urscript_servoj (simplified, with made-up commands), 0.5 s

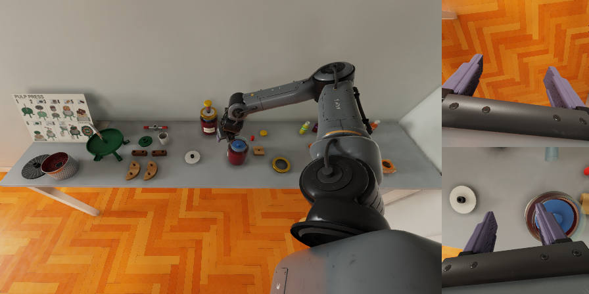R joints 49 93 -75 109 -54 -28 -28, 375 -587 203, 26 -31 -91, -76 -65 0, 60. L joints 25 4 5 79 43 -101 137, 564 343 150, 11 -9 -99, 8 -99 10, 94. Torso joints 551. Base. Head -68 54. Camera 188 -68 875, 22 -55 -81, -93 -38 0
right: servoj([0.8570, 1.6202, -1.3021, 1.9100, -0.9465, -0.4900, -0.4902])
right: rq_move(91)
left: servoj([0.4350, 0.0726, 0.0892, 1.3813, 0.7456, -1.7690, 2.3842])
left: rq_move(0)
set_torso([0.551])
set_base([0.000, 0.000, 0.0000])
set_head([-1.1856, 0.9396])

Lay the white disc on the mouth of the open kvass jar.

right: servoj([0.8590, 1.3132, -1.2769, 1.6552, -0.8933, -0.5422, -0.7359])
set_base([0.000, 0.000, -0.0003])
